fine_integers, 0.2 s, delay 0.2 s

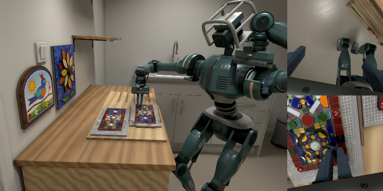R 369 -335 41, 0 0 -100, 86 -51 0, 9. L 329 292 307, 0 0 -100, 0 -100 0, 110. Base. Camera 995 629 449, -54 -79 -29, -84 55 5
36880,-33517,4057,27234,15594,53,945,32938,29214,30724,31412,5,0,11000,0,0,0

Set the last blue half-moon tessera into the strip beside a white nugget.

36884,-33535,3838,27287,15625,-37,46,32940,29194,30705,31413,5,0,11000,-4,3,0
